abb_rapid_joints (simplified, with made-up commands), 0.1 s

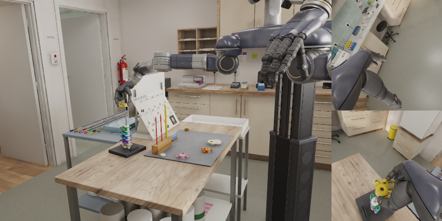R joints 37 92 102 48 -57 -86 -60, 482 -621 277, 13 39 -91, 94 -35 -2, 26, tips 16 18 124, 15 73 125, 6 45 63, -10 43 57, -22 42 51. L joints 90 93 -40 107 96 -102 19, 363 378 499, 0 0 -100, -100 0 0, 96, tips 15 12 123, 21 -106 124, 4 -106 125, -13 -107 122, -28 -104 102. Torso joints 735. Base. Camera 831 805 565, -38 -90 -23, -92 40 -4
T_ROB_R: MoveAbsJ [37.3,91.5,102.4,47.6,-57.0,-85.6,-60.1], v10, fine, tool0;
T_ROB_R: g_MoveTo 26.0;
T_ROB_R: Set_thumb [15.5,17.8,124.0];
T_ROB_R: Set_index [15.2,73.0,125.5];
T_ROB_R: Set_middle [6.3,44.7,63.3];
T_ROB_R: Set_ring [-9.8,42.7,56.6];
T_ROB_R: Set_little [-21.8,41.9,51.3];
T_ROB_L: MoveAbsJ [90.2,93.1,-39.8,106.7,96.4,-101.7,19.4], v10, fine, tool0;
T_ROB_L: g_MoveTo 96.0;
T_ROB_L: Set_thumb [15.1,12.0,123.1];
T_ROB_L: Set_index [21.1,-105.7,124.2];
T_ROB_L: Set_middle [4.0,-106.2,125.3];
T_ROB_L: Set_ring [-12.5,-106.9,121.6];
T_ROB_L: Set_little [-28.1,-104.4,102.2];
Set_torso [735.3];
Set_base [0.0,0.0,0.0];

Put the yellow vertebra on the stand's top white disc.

T_ROB_R: MoveAbsJ [36.0,90.7,102.3,49.2,-56.6,-85.3,-60.8], v80, fine, tool0;
T_ROB_R: g_MoveTo 11.4;
T_ROB_R: Set_thumb [15.5,25.8,123.0];
T_ROB_R: Set_index [15.2,65.0,123.5];
T_ROB_R: Set_middle [6.3,44.4,62.8];
T_ROB_R: Set_ring [-9.9,42.8,56.3];
T_ROB_R: Set_little [-21.5,41.9,51.0];
T_ROB_L: MoveAbsJ [90.3,93.1,-39.7,106.9,96.5,-101.7,19.6], v20, fine, tool0;
